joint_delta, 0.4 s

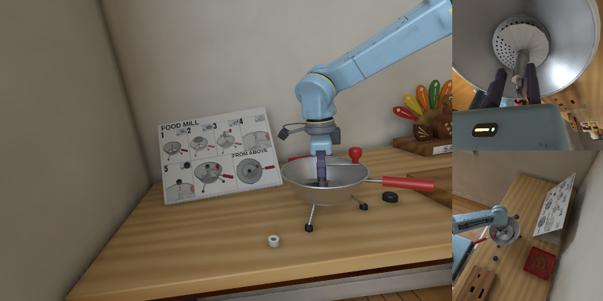R joints -16 26 31 92 -37 76 144, 461 312 123, 1 0 -100, 91 -41 1, 36. Torso joints 416. Camera -31 531 338, 96 3 -26, -2 -99 -17

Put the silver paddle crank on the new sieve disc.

R500494498477495534477500
